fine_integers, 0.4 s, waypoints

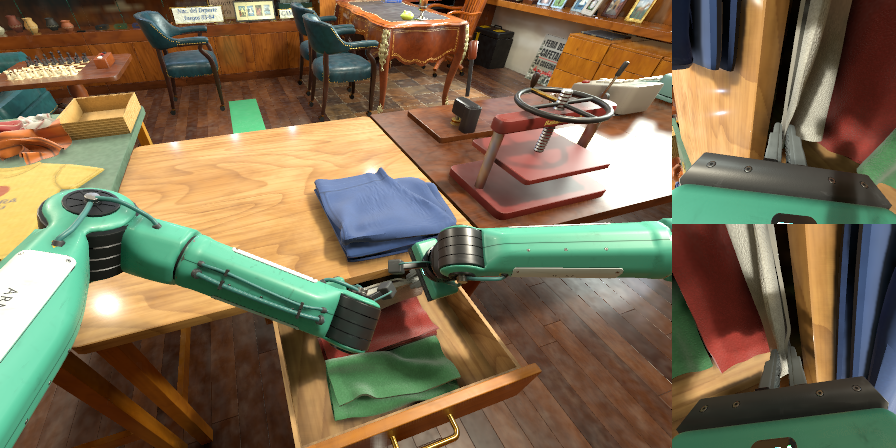R 539 -248 745, 43 8 -90, 88 17 44, 12. L 510 -45 742, 66 12 -74, -73 -13 -67, 6. Base. Head -8 42. Camera 138 -14 1308, 73 -10 -67, -14 -99 0
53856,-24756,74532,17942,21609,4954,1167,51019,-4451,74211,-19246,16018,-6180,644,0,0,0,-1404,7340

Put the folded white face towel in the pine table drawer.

52472,-24958,73609,18202,21937,4372,924,48717,-4785,73483,-19911,16498,-5437,440,14,21,-3,-1401,7335
